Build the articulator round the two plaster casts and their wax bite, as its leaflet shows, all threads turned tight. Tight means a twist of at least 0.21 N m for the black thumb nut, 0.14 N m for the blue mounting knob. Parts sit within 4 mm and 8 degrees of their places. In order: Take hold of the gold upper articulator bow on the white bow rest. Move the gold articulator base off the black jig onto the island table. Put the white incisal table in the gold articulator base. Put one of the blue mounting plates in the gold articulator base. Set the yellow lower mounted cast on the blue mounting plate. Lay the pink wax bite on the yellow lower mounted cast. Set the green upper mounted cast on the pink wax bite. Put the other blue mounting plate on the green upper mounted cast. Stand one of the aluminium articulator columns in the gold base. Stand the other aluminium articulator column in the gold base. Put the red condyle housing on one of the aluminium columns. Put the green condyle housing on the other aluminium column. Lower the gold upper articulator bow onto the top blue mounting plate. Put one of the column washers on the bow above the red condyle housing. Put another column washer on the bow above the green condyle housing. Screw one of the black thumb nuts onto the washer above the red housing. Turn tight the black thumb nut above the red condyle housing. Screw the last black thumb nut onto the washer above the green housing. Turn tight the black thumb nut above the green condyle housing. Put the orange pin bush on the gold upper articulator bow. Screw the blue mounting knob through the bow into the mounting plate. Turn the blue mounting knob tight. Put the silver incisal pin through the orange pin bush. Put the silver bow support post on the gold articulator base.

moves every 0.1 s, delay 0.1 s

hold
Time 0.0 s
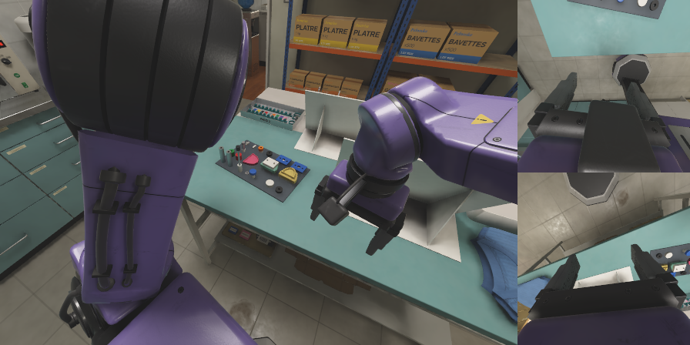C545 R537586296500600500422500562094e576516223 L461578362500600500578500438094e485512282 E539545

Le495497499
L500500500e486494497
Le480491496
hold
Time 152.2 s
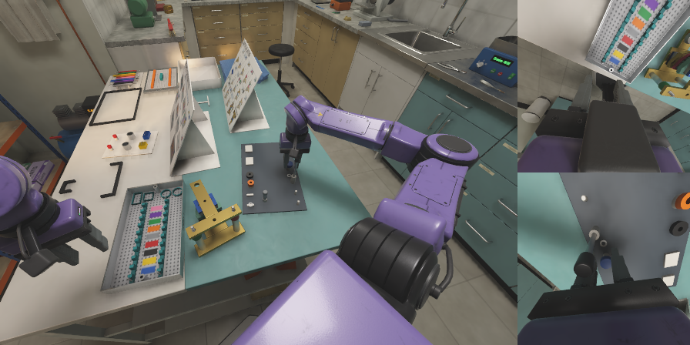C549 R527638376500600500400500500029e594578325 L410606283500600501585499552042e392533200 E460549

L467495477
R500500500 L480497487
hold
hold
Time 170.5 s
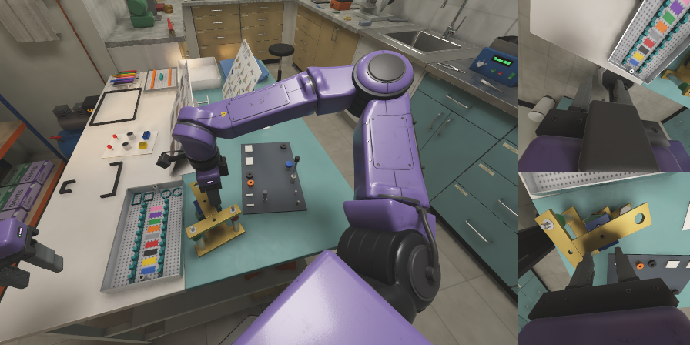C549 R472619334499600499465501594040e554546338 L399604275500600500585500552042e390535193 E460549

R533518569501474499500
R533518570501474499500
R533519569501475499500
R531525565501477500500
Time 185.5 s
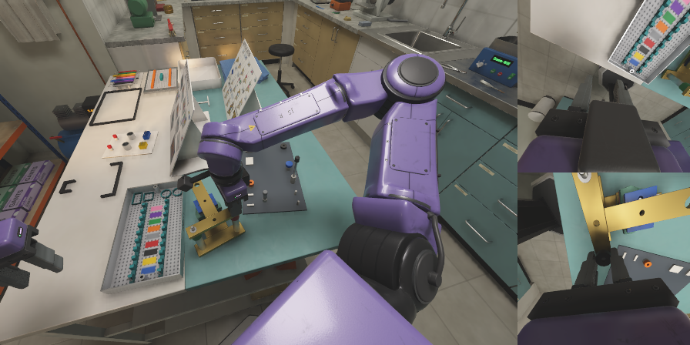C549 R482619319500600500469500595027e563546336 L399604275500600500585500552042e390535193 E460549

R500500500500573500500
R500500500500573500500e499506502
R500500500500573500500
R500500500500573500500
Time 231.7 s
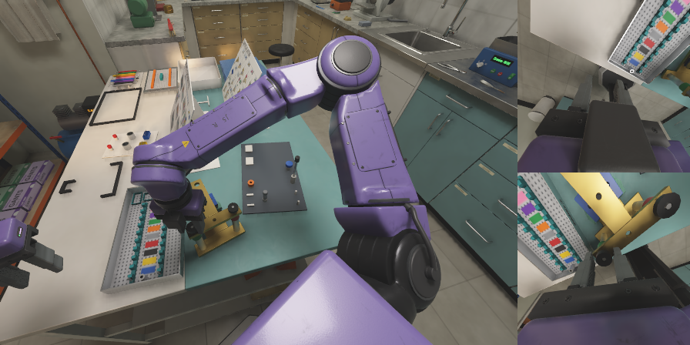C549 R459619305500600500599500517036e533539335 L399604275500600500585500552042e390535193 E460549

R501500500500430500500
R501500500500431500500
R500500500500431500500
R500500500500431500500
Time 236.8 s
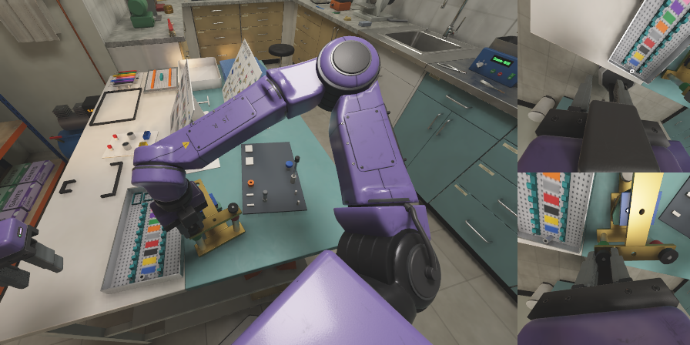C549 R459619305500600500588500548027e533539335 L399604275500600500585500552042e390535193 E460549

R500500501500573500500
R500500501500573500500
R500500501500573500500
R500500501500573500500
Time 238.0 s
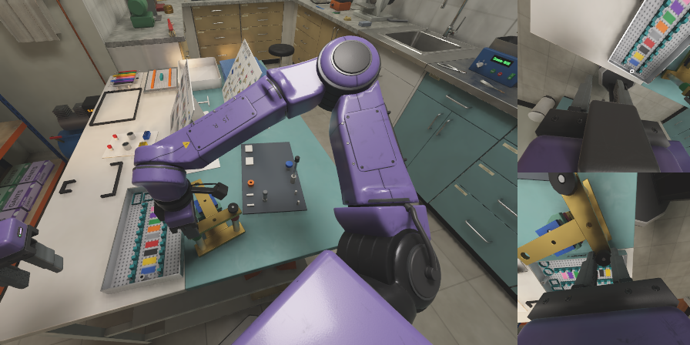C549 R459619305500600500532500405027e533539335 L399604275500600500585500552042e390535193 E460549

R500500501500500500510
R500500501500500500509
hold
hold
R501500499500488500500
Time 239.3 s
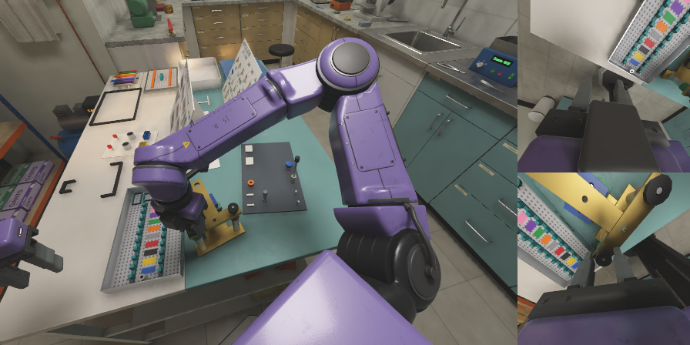C549 R459619305500600500600500497036e533540335 L399604275500600500585500552042e390535193 E460549

R500500500500431501500
R500500500500431501500
R500500500500431501500
R500500500500431500500
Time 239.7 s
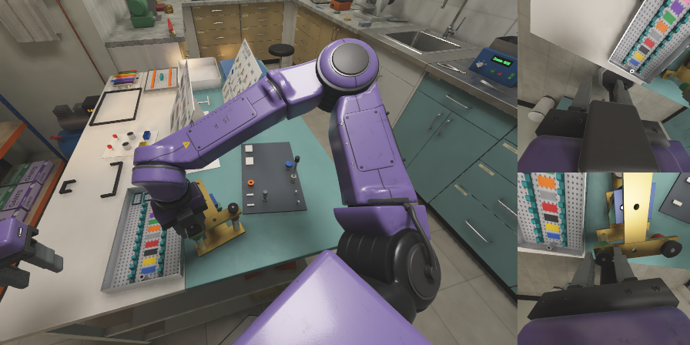C549 R459619305500600500570500571036e533540335 L399604275500600500585500552042e390535193 E460549

R500500500500431500500
R500500500500431500500
R500500500500431500500
R501500500500430500500
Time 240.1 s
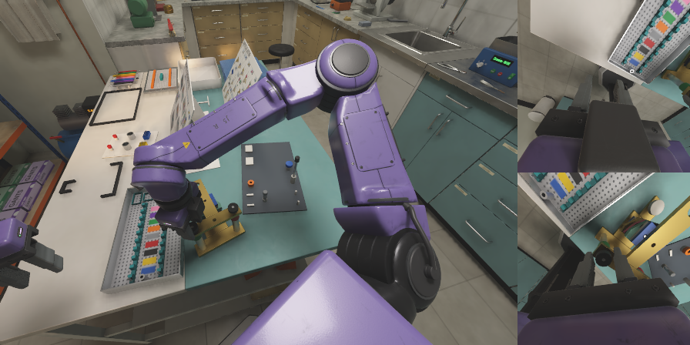C549 R459619305500600500497500600036e533540335 L399604275500600500585500552042e390535193 E460549

R501500500500430500500
R500500500500430500500
R500500500500431500500
R500500500500431500500
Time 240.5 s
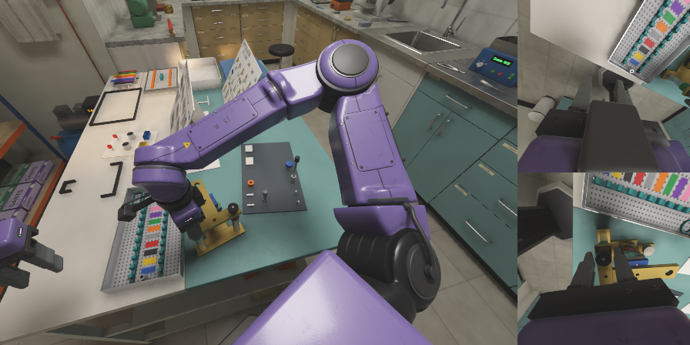C549 R459619305500600500424500565036e533540335 L399604275500600500585500552042e390535193 E460549

R500500500500431500500
R500500500500431500500
R500500500500431500500
R500500500500431500500
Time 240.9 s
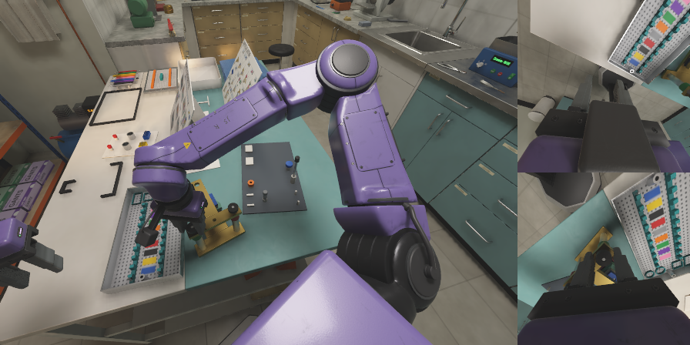C549 R459619305500600500401500490036e533541336 L399604275500600500585500552042e390535193 E460549

R500499500500431500500
R500499500500431500500
R500500500500431500500
R500500500500443500500
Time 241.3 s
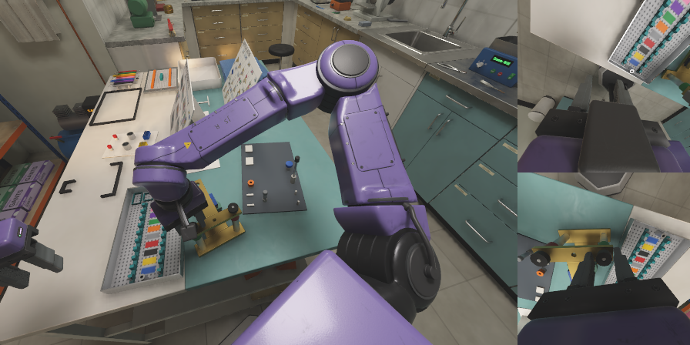C549 R459619305500600500439500421036e534541336 L399604275500600500585500552042e390535193 E460549

R500500500500464499500
hold
hold
hold
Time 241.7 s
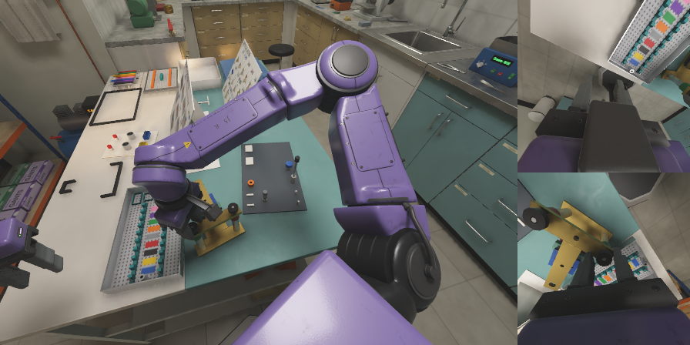C549 R459619305500600500477500403036e533541336 L399604275500600500585500552042e390535193 E460549

hold
R500500500500500500482
hold
hold
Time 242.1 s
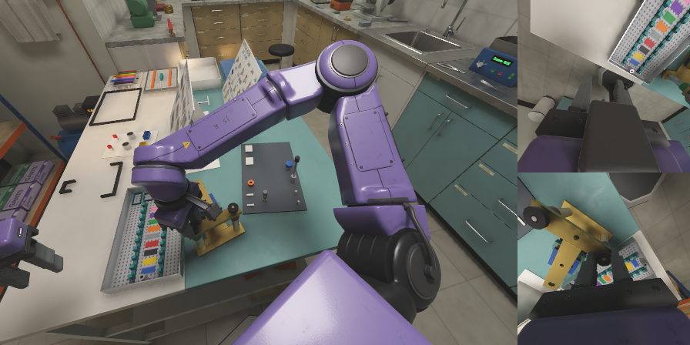C549 R459619305500600500477500403026e533541336 L399604275500600500585500552042e390535193 E460549

hold
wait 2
R501500500500524500500
R501500500500548500500e501497498
R500500500500567500500
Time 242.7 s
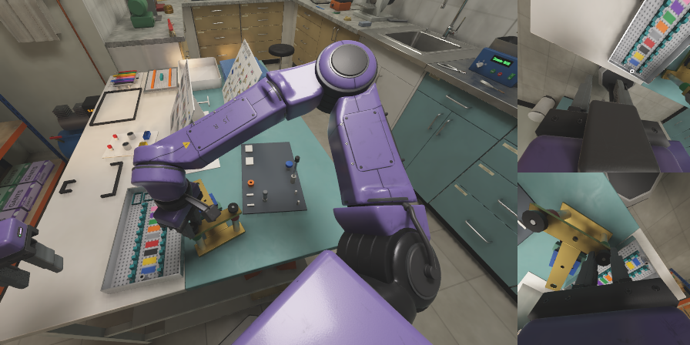C549 R459619305500600500456500410026e533541336 L399604275500600500585500552042e390535193 E460549

R500500500500572500500
R500500500500573500500
R500500500500573500500
R500500500501573500500
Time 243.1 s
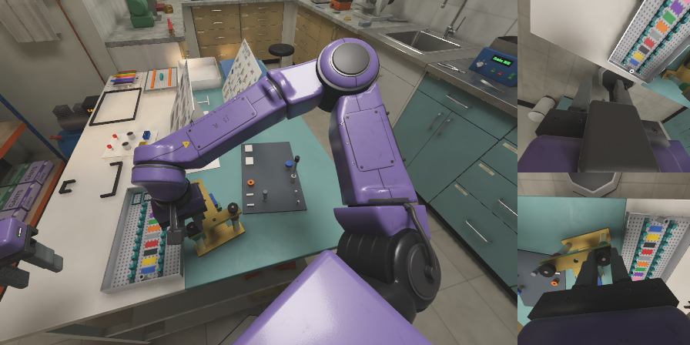C549 R459619305500600500403500474026e533540335 L399604275500600500585500552042e390535193 E460549

R500500500500573500500
R500500500500573500500
R500500500500573500490
R500500500500573500500
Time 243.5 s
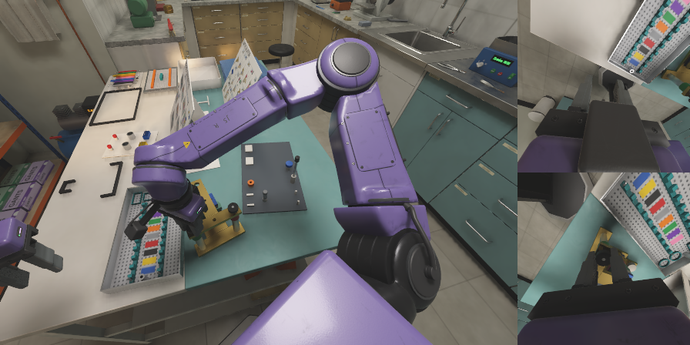C549 R459619305500600500417500556026e533540335 L399604275500600500585500552042e390535193 E460549

R500500500500573500500
R500500500500573500500
R500500500500573500500
R500500500500573500500
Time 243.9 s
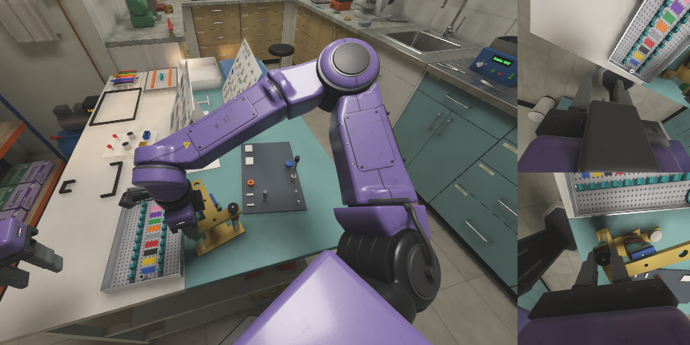C549 R459619305500600500489500599026e533540335 L399604275500600500585500552042e390535193 E460549

R500500500500573500500
R500500500500573500500
R500500501500573500500e499497498
R500500501500573500500
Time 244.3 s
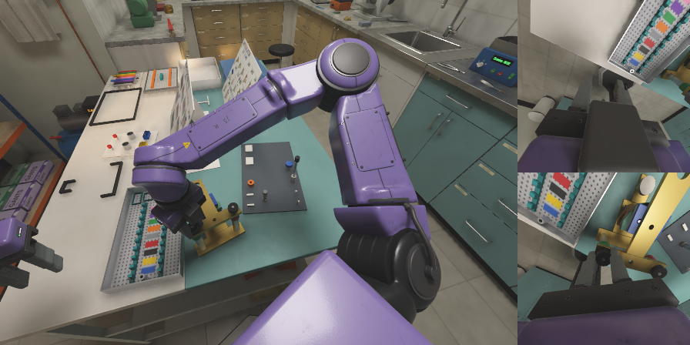C549 R459619305500600500568500573026e533540335 L399604275500600500585500552042e390535193 E460549

R500500501500573500500
R500500501500573500500
R500500501500573500500
R500500501500573500500
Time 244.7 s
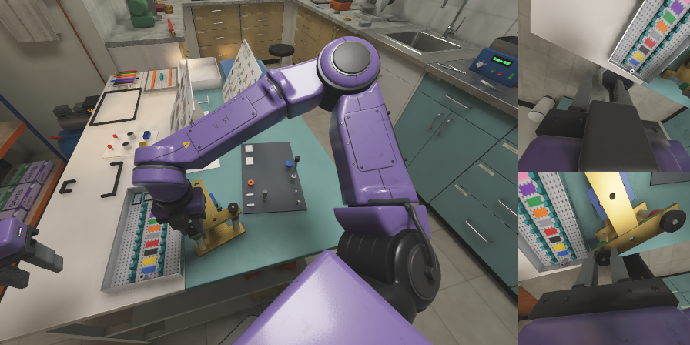C549 R459619305500600500600500496026e533539335 L399604275500600500585500552042e390535193 E460549

R500500500500573500500
R500500500500573500500
R500500500500570500500
R500500500500556500500
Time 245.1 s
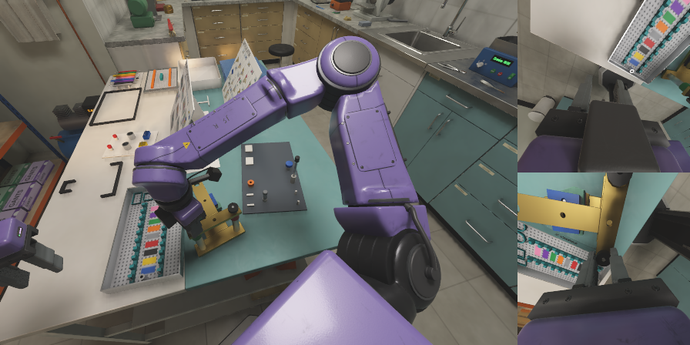C549 R459619305500600500563500422025e533539335 L399604275500600500585500552042e390535193 E460549

R500500500500539500500
R500500500500521500500
hold
hold
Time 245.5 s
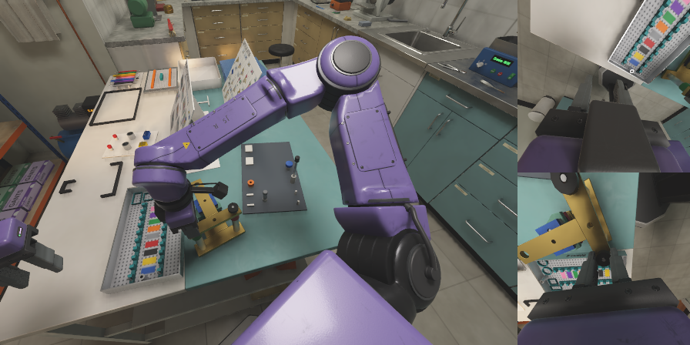C549 R459619305500600500532500405025e533539335 L399604275500600500585500552042e390535193 E460549

hold
hold
R500500500500500500511
hold
hold
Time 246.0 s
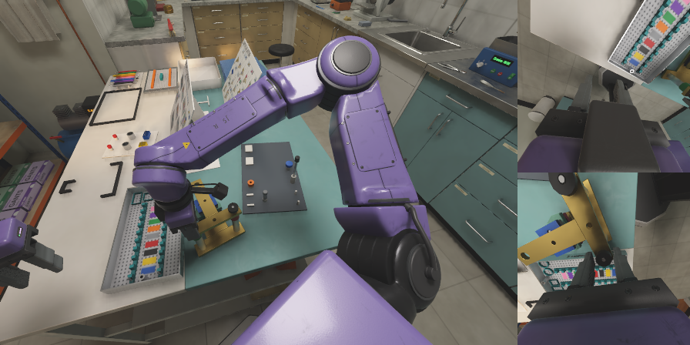C549 R459619305500600500532500405036e533539335 L399604275500600500585500552042e390535193 E460549

hold
R500500500500488500500
R500500500500466500500
R500500500500445500500
R500500500500433500500
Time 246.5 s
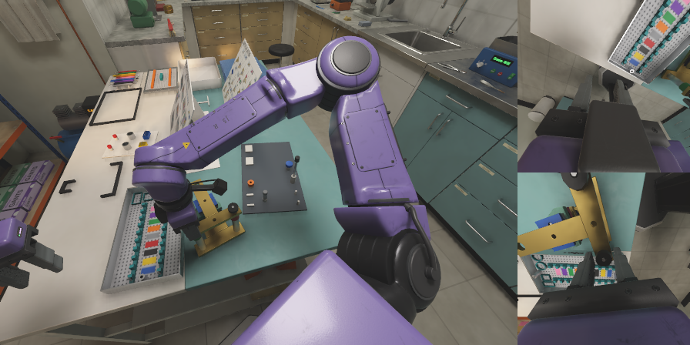C549 R459619305500600500559500419036e533539335 L399604275500600500585500552042e390535193 E460549

R500500500500430500500
R500500500500429500500
R500500500500429500500
R500500500500429500500
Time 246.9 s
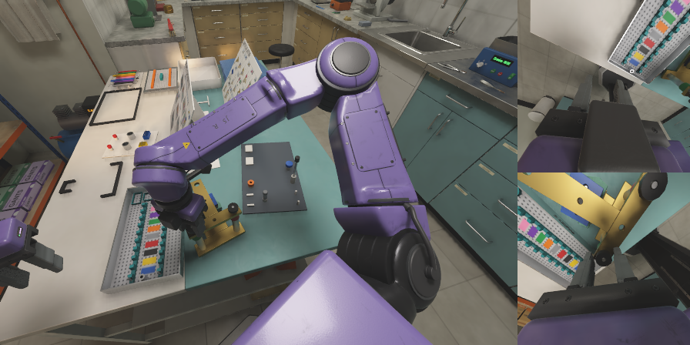C549 R459619305500600500599500489036e533540335 L399604275500600500585500552042e390535193 E460549

R500500500500429500500
R501499500500429500500
R501500500500429500500
R501500500500429500500
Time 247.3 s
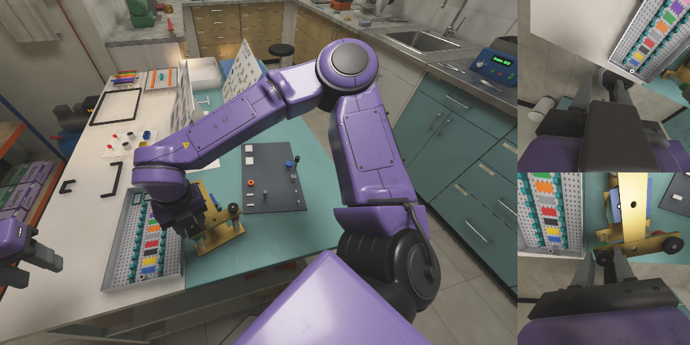C549 R459619305500600500574500567036e533540335 L399604275500600500585500552042e390535193 E460549

R500500500500429500500
R500500500500429500500
R500500500500430500500
R500500500500430500500
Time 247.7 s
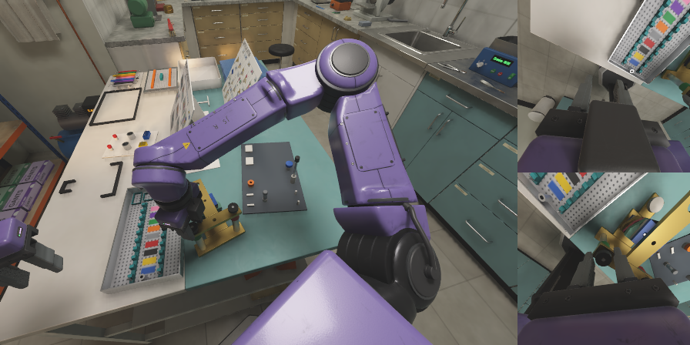C549 R459619305500600500500500600036e533540335 L399604275500600500585500552042e390535193 E460549

R500500500500429500500
R500500500499429500500
R500500500499429500500
R500499500499429500500
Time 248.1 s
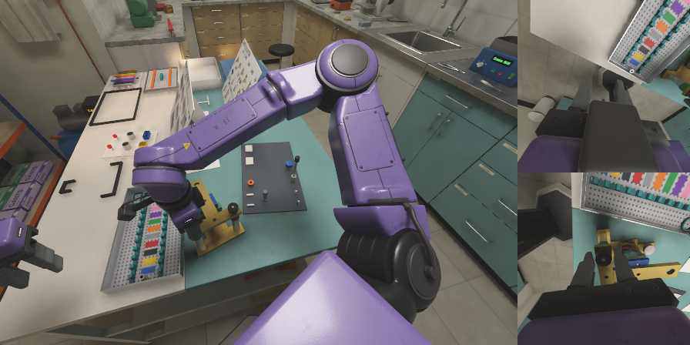C549 R459619305500600500426500567036e533540335 L399604275500600500585500552042e390535193 E460549

R500499500500429500500
R500500500500429500500
R500500500500430500500
R500500500500430500500
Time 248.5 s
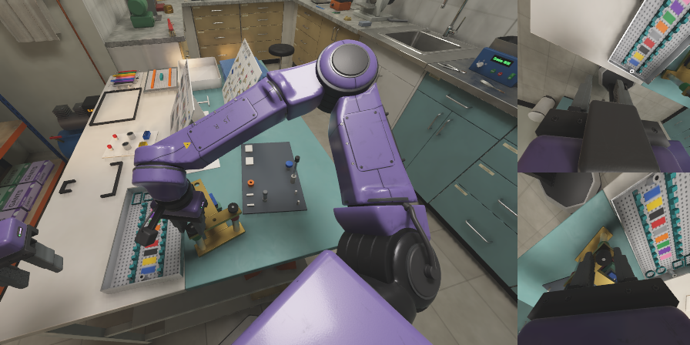C549 R459619305500600500400500490036e533541336 L399604275500600500585500552042e390535193 E460549

R500500500500429500500
R500500500500429500500
R500500500500441500500
R500500500500464500500
